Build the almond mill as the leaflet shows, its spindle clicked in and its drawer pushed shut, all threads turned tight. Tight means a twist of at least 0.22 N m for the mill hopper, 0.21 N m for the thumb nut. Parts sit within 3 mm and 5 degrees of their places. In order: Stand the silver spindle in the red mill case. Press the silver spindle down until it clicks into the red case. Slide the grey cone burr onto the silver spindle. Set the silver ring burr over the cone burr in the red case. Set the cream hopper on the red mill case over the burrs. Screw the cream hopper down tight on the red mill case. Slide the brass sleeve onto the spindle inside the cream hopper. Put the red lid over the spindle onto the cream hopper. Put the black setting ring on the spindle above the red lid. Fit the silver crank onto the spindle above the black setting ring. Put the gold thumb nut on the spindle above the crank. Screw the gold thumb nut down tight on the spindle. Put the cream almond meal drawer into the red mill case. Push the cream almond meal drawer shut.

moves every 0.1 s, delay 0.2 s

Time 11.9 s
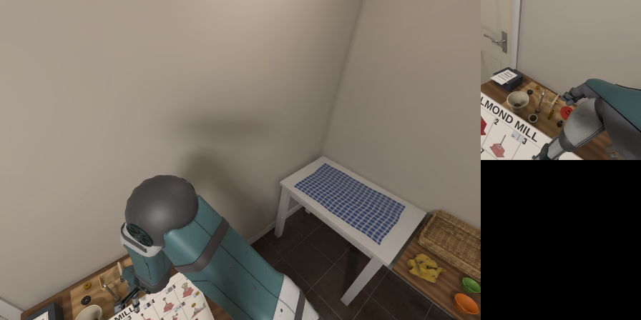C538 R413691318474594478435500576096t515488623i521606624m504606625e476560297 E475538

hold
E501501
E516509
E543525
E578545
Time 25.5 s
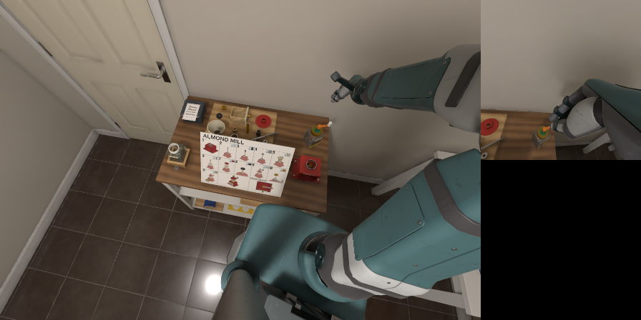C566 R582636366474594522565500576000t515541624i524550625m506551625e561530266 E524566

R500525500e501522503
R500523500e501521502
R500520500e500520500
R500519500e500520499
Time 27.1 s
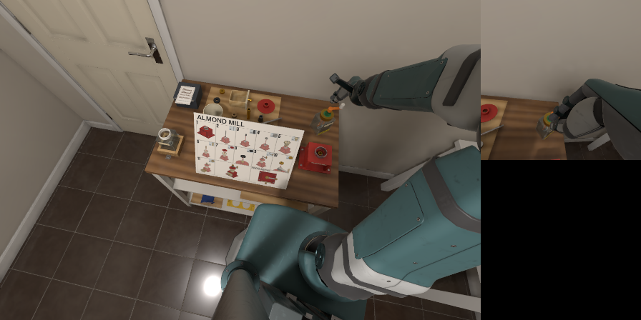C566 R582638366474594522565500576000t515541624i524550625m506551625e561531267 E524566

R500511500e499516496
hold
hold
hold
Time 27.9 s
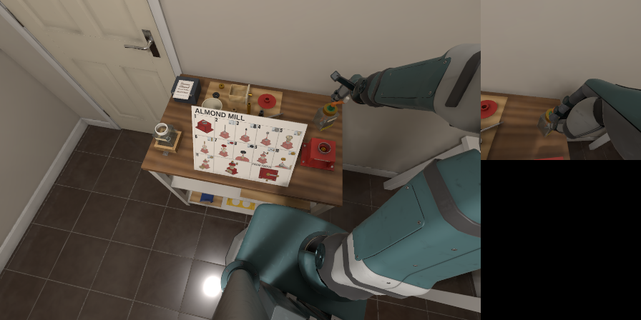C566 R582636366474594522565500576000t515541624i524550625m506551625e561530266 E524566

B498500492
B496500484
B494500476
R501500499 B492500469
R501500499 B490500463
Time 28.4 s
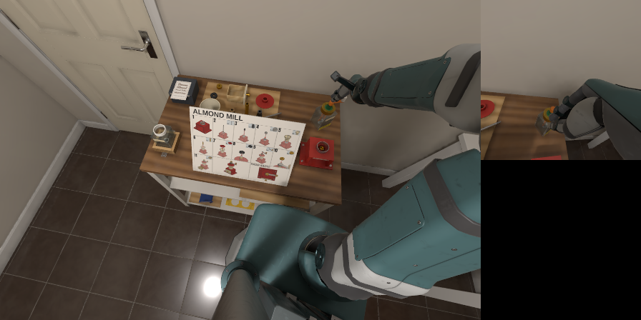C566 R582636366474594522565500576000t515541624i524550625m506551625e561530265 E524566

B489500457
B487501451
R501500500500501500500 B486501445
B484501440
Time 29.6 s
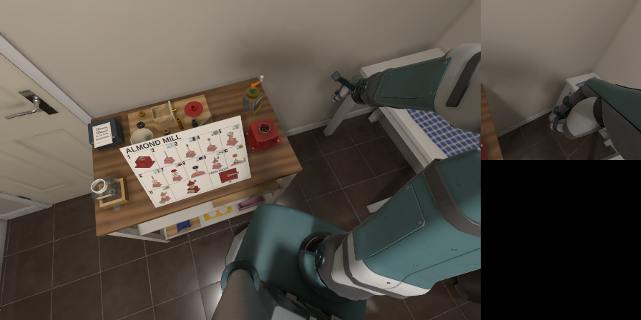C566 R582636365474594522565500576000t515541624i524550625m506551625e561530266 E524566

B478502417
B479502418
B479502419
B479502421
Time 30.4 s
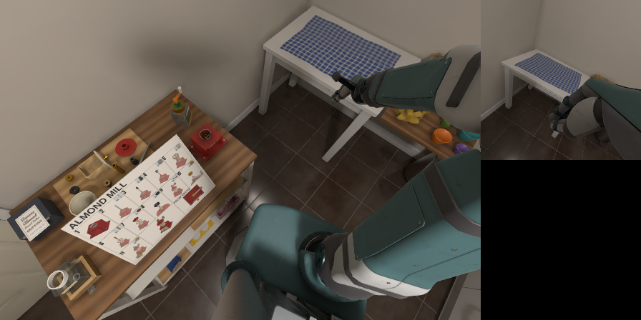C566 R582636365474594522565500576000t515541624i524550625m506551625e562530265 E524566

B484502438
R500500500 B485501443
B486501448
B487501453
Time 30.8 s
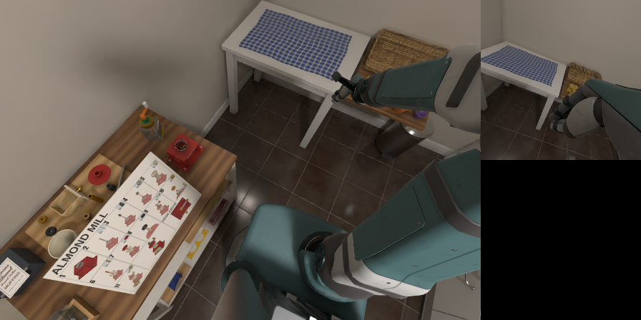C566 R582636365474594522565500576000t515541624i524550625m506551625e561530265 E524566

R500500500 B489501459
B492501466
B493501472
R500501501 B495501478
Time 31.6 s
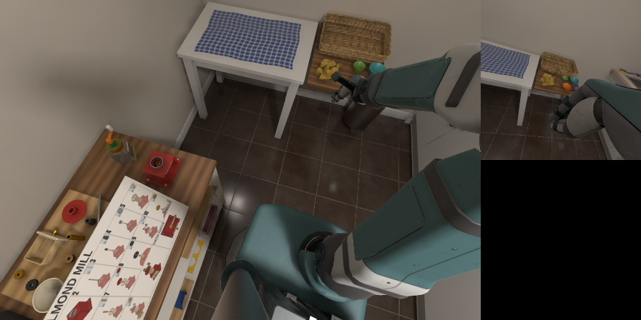C566 R582636366474594522565500576000t515541624i524550625m506551625e561530266 E524566

B516501505
B523501507
B530501507
B537501509
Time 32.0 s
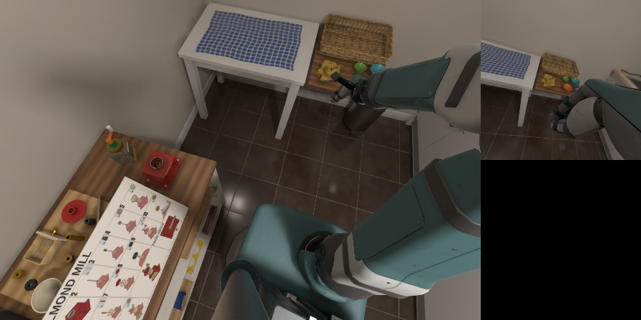C566 R582636366474594522565500576000t515541624i524550625m506551625e561530267 E524566

B543501512
B548501515
B554501517
B559501520
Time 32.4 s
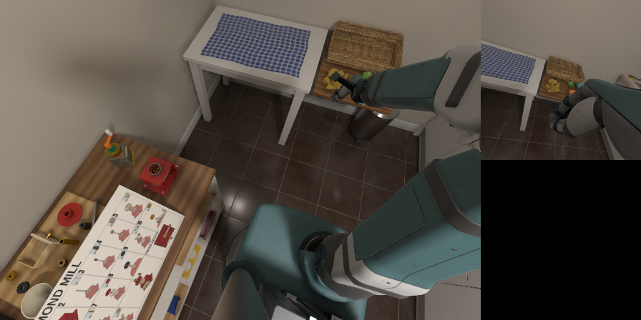C566 R582636366474594522565500576000t515541624i524550625m506551625e561530266 E524566

B562501522
B565501524
R499500500 B568501526
B570501528
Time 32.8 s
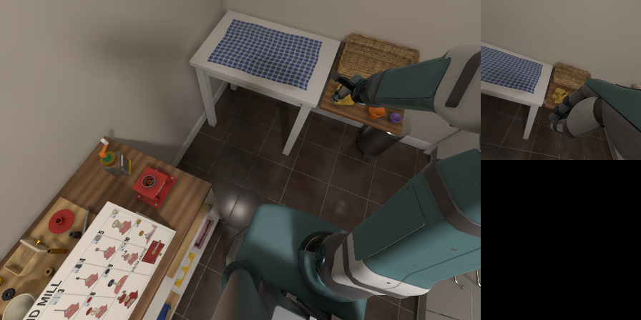C566 R582636365474594522565500576000t515541624i524550625m506551625e562530270 E524566

B570501528
B571501529
B570501530
B569501530
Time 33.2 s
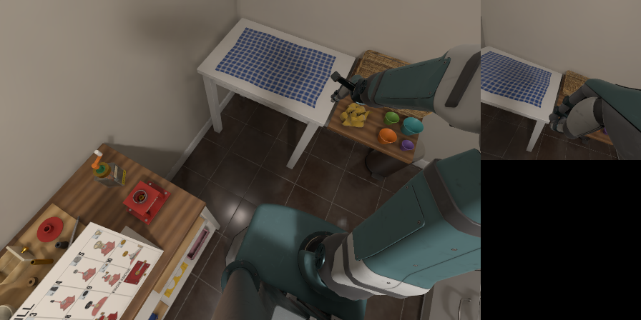C566 R582636365474594522565500576000t515541624i524550625m506551625e561530266 E524566

B566501529
B563501529
B560501528
B556501525
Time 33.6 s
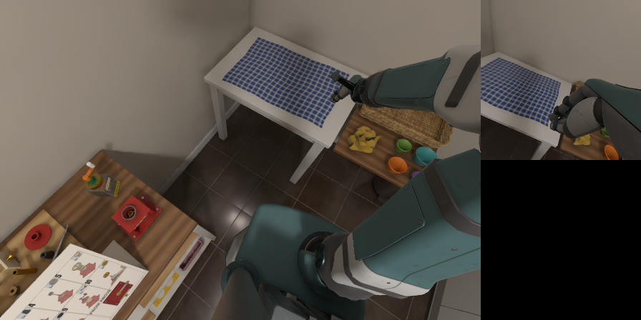C566 R582636365474594522565500576000t515541624i524550625m506551625e562530269 E524566

B550501523
B545500520
B539500517
B532500516
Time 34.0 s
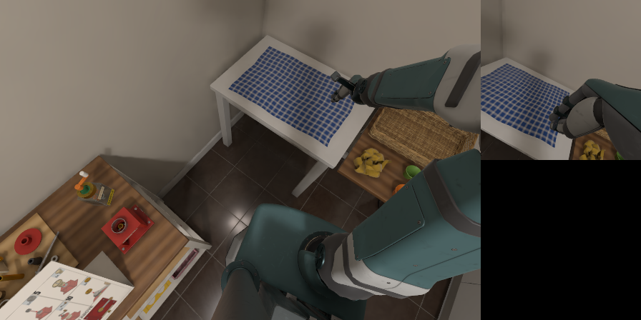C566 R582636365474594522565500576000t515541624i524550625m506551625e561530268 E524566

B525500513
B519500509
R500499499 B512500506
hold
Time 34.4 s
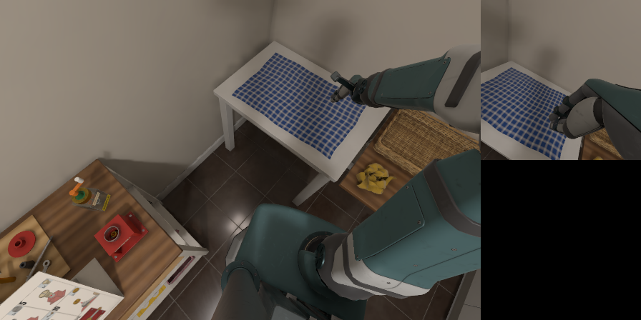C566 R582636365474594522565500576000t515541624i524550625m506551625e561530266 E524566

B501500504
B501500509
B503500515
B505500520
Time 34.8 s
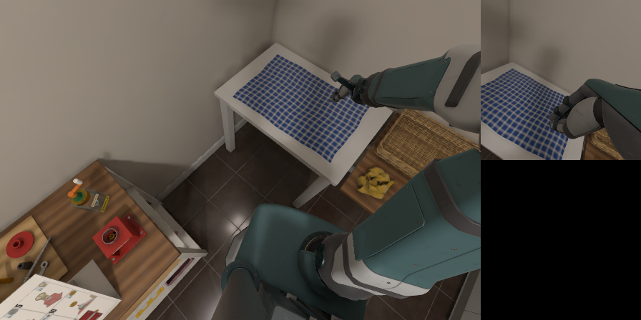C566 R582636366474594522565500576000t515541624i524550625m506551625e561530267 E524566

B507500525
B508500531
R499500500 B510500536
B511500540
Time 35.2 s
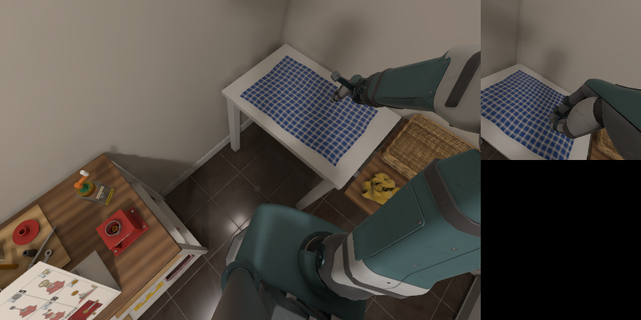C566 R582636366474594522565500576000t515541624i524550625m506551625e561530267 E524566

B512500545
B513500550
B515501555
B516501559
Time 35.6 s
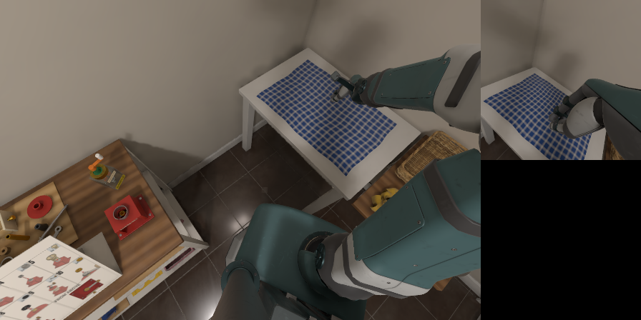C566 R582636366474594522565500576000t515541624i524550625m506551625e560530267 E524566

R499500501500500500500 B517501562
B518501565
B519501570
B519501573
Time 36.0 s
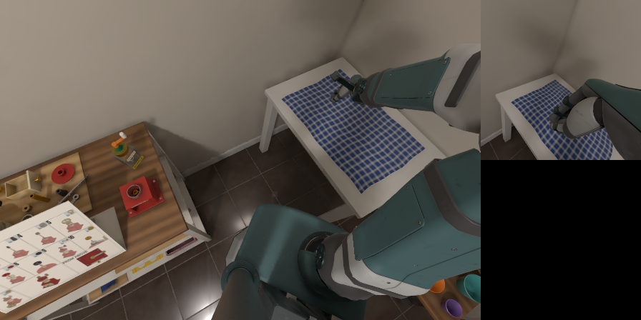C566 R581636366474594522565500576000t515541624i524550625m506551625e560530267 E524566

B520501575
B521501577
B521502580
B522502583
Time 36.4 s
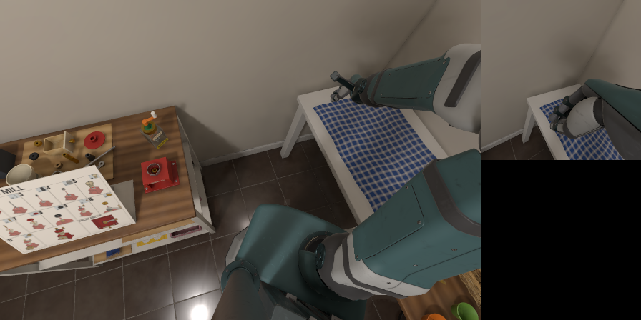C566 R581636366474594522565500576000t515541624i524550625m506551625e560530268 E524566

B522502583
B523502583
B523502584
B523502585
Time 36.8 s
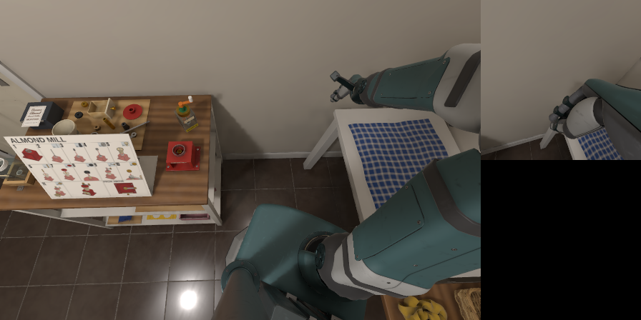C566 R581636366474594522565500576000t515541624i524550625m506551625e561530266 E524566

B523502585
B523502584
B522502583
B522502582
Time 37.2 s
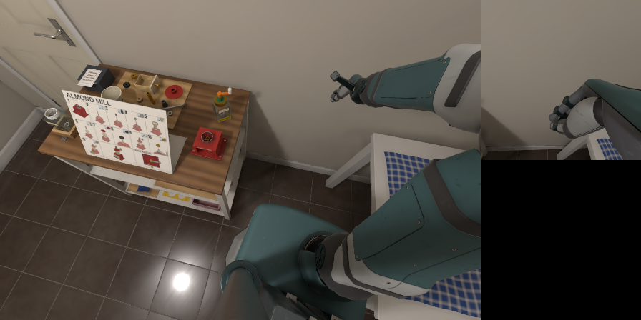C566 R581636366474594522565500576000t515541624i524550625m506551625e561530266 E524566

B522502580
B521502579
B520502576
B520502574
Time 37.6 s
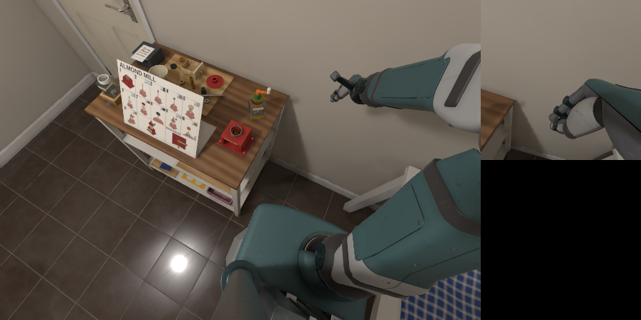C566 R581636366474594522565500576000t515541624i524550625m506551625e560530268 E524566

B519502571
B518502568
B518502564
B517502560
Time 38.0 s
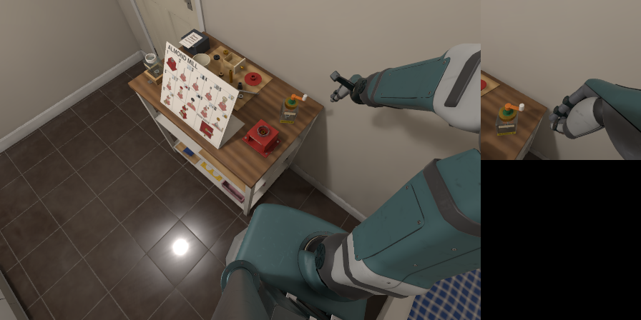C566 R581636366474594522565500576000t515541624i524550625m506551625e560530267 E524566

R500500500 B515502556
B514502552
B513501548
R500500500 B511501543
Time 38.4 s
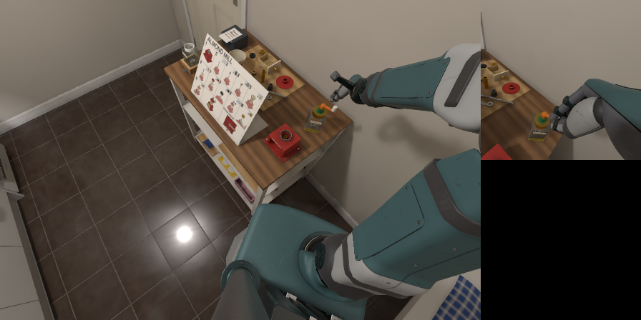C566 R581636366474594522565500576000t515541624i524550625m506551625e560530267 E524566

B510501539
B509501535
B508501529
R501500500 B506501524
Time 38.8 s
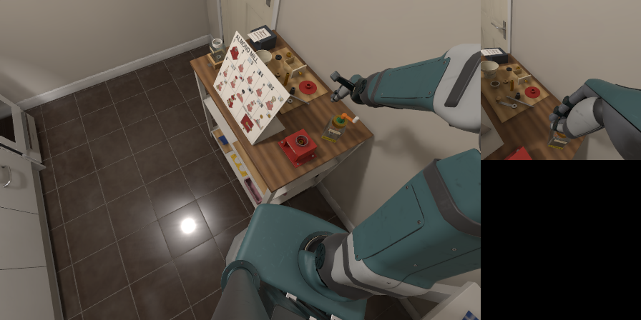C566 R582636366474594522565500576000t515541624i524550625m506551625e561530267 E524566

B504501519
B503501514
B502501508
hold
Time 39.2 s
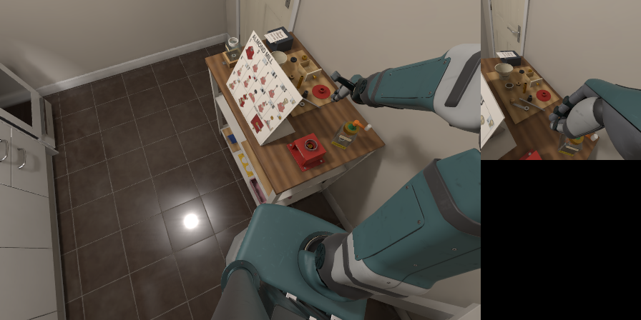C566 R582636366474594522565500576000t515541624i524550625m506551625e561530266 E524566

hold
hold
hold
hold
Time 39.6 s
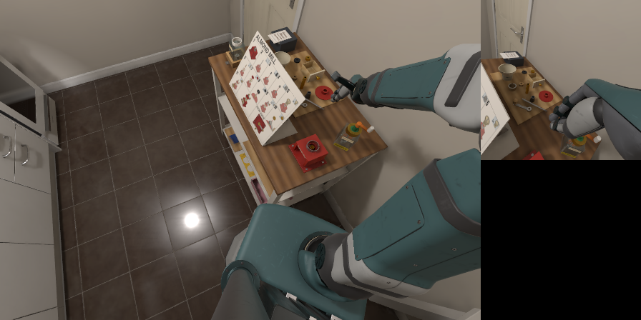C566 R582636366474594522565500576000t515541624i524550625m506551625e561530266 E524566

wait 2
Ri500499500
Rt500493502i502511503m499497497
Rt500476504i500529504m498488479
Rt499464503i496543501m499488462
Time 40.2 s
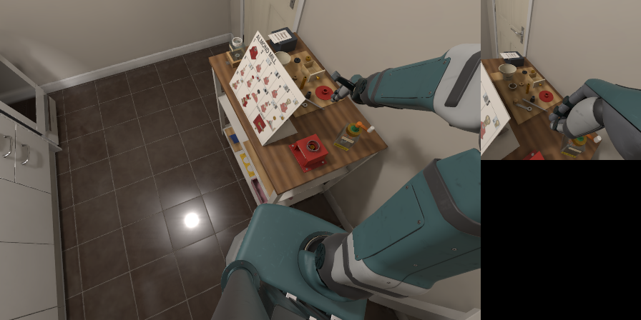C566 R582636366474594522565500576000t515541624i524551626m506551625e561530266 E524566

Rt501460499i493540497m500496457
Rt501470497m501502473
Rt501478495i494516495m501503489
Rt500488497m501502496
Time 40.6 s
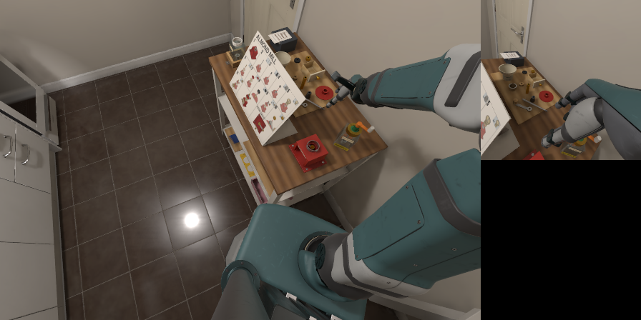C566 R582636366474594522565500576040t514510628i521590628m505539589e561530266 E524566

Rm501502497
Rm500502497
R500500502t500508501i500495500
R502501511t500511501i500489500
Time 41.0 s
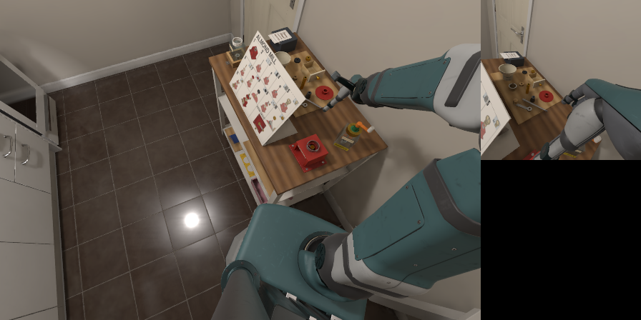C566 R582636366474594522565500576068t515489623i516601625m506543576e561530266 E524566

R505502521t500513501
R507506530500499500500t500511497
R508512534500499499500t500511491i500493489
R508520535500499499500t500513483i500489482
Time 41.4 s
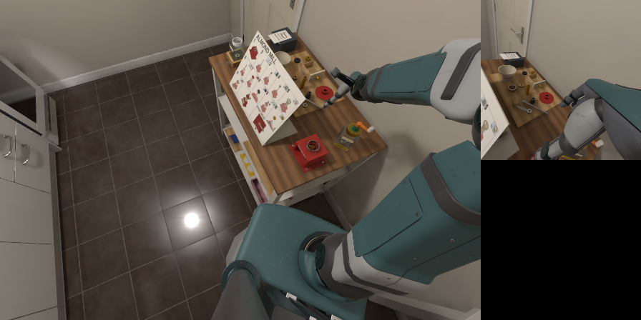C566 R583637370474594522565500576053t516499624i516590626m506544574e562531270 E524566

R508527534500499499500t500510485i500490484
R508533531500499499500t501511490i501491491
R507537528t501511496i501490498
R506539526500499499500t501510498i501490499
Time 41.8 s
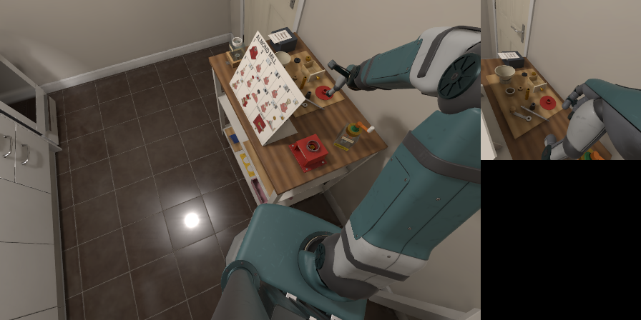C566 R586645385474594521564501577032t516514610i516579610m506544574e566538286 E524566

R506539525t501508499i501494499
R506539525500499499500t500503500i500499499
R506540525t499496500i500498499m500500499
R506540525501499499500t499497500i500497500m501500500
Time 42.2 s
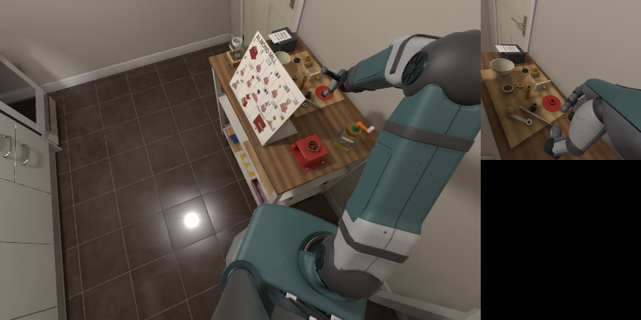C566 R589662397475595519562501578016t517525606i517568608m506544574e570551301 E524566

R506539524500499499500t500501500
R506539524500499499500m500500501
R506539524t501503500i500500501
R506537524501499499500t500501499i500498499m500500499
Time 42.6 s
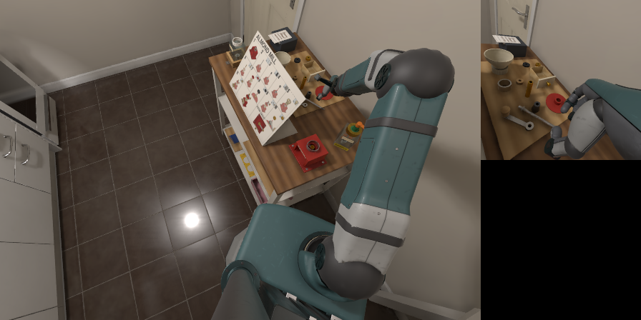C566 R592681409475595518561501580015t517525606i517566607m507544574e574572316 E524566

R506534522t501502500i500499500m500500499
R505530519t500501499i500498499
R505527517500499500500t500500501i500501500m500500501
R504524516t500501500
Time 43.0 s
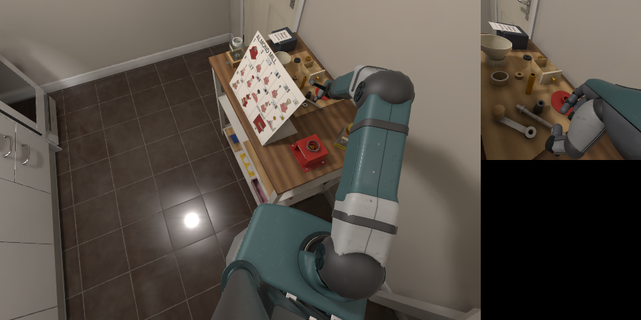C566 R594697419476595518560500580012t517528606i518565607m506544574e576590323 E524566

R504520513
R502511507
R501503502501500500500
Rt500499500
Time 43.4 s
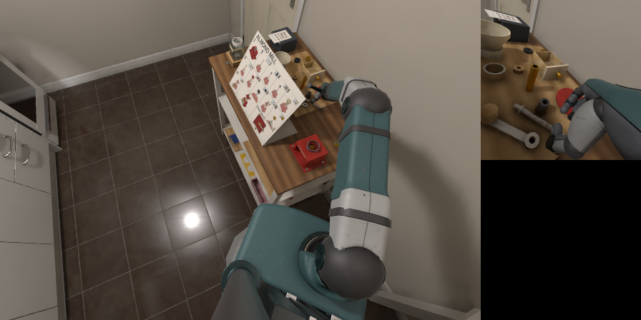C566 R596707426476596517559501581011t517529606i518566607m506544574e576602325 E524566

hold
hold
hold
R501499500
hold
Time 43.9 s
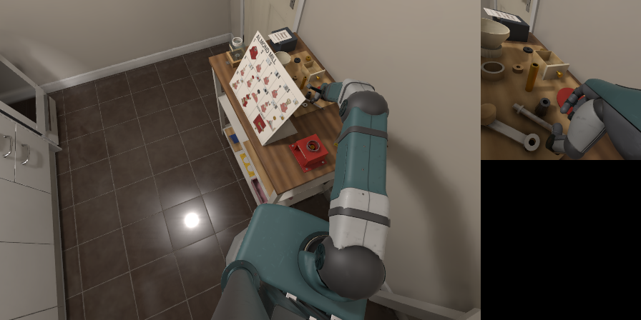C566 R596707426476596517559500581012t517528606i518566607m506544575e576602326 E524566

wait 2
R501509500
R501518500
R501521500
R500519500
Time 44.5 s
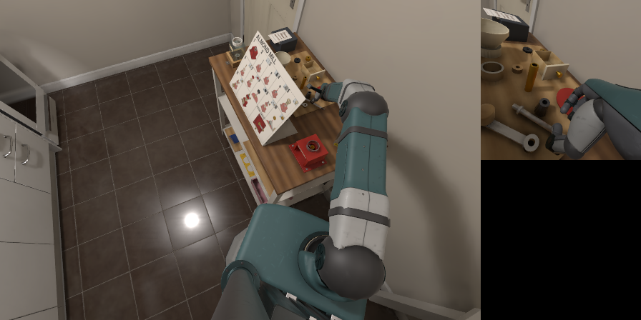C566 R596708426476596518559500581012t517528606i518566607m506544575e577603326 E524566

R500515499
R500511499
R500506500
hold
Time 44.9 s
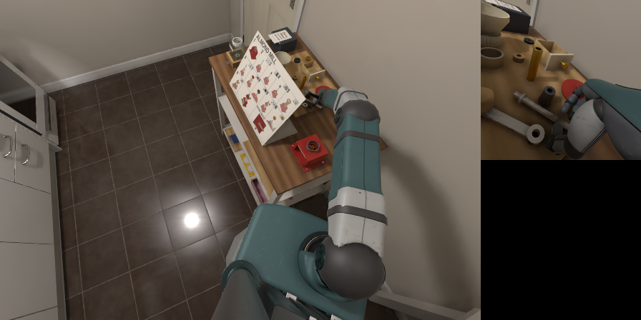C566 R596717426476596517559500581012t517528606i518566607m506544575e577612326 E524566

hold
Rt500505500i500496500
hold
Ri500496500
Ri500495500
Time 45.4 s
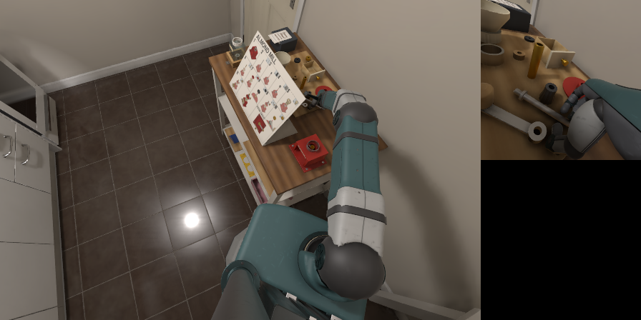C566 R596718426476596517559500581009t517530606i518564607m506544575e577612326 E524566

hold
Rt500501500i500495500
Rt500502500i500495500
Rt500503500
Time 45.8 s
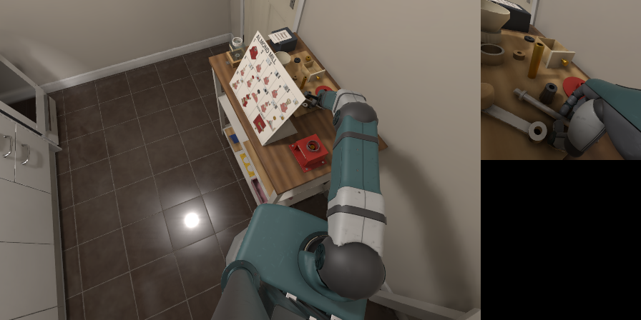C566 R596718426476596517559500581003t517533606i518559608m506544575e577612326 E524566

Rt500503500i500499500
Rt500500499i500499499m500500499
Rt501502498i501497497m500500497
Rt501503498i501495497
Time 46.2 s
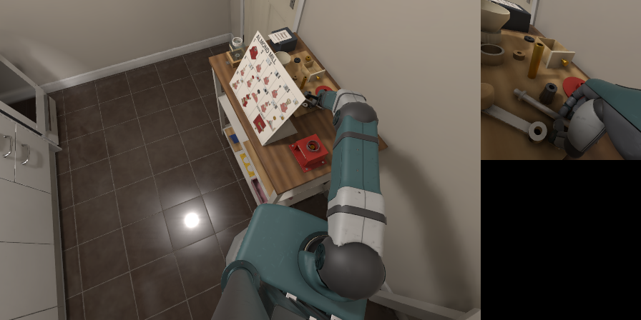C566 R596718426476596518559500581000t517535606i518556608m506544575e577612326 E524566

Rm500500497
Rt500504499m500500497
Rm500500497
Ri501496499m500500497
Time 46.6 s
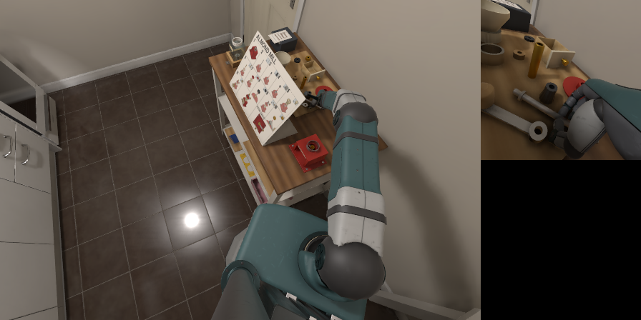C566 R596718426476596517559500581000t518535606i519555607m507544571e577612326 E524566

Rt501505498m500500497
R501499500
R501494500500501500500i501495498m500500497
R501488500
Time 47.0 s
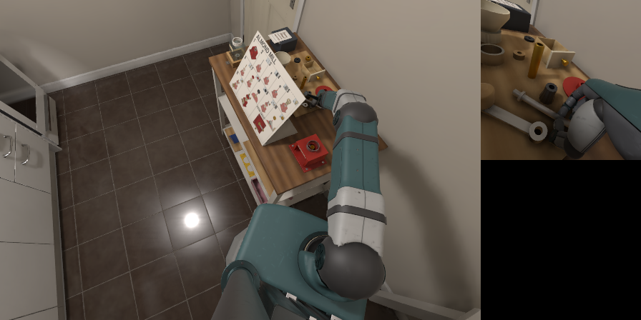C566 R596718426476596518559500581000t517535606i519555608m507544568e577612326 E524566

R502481498m500500497
R504476497
R505476495500501500500
R506478495m500501499
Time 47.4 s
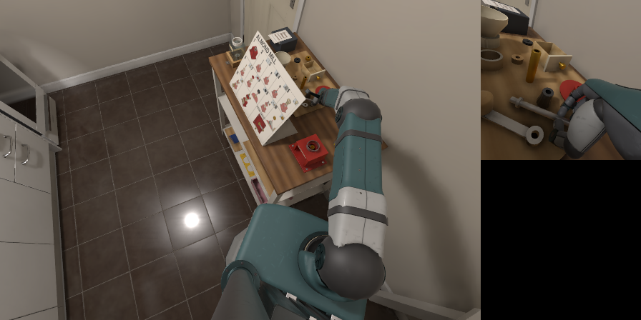C566 R597713426476595518560500580000t518535606i520555608m507544565e577608326 E524566

R507481495500501500500
R506485496500501500500
R504492497
hold
